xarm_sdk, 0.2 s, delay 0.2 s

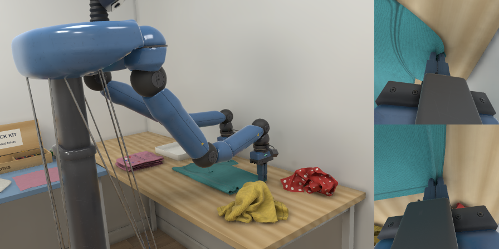R 606 -189 815, 1 0 -100, 100 0 1, 6. L 689 122 815, 1 0 -100, 100 1 1, 5. Base. Camera -458 -1184 1368, 56 81 -20, 81 -58 -7
right.set_servo_cartesian([606.5, -189.4, 814.5, 179.2, 0.1, 90.1])
right.set_gripper_position(51)
left.set_servo_cartesian([689.3, 121.7, 814.7, 179.2, -0.2, 90.4])
left.set_gripper_position(46)
base.move(0.0, 0.0, 0.0)

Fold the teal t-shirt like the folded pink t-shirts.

right.set_servo_cartesian([601.1, -189.2, 810.2, 179.5, 0.0, 90.1])
right.set_gripper_position(64)
left.set_servo_cartesian([683.6, 121.7, 810.2, 179.6, -0.3, 90.4])
left.set_gripper_position(60)
base.move(-0.1, 0.0, 0.0)
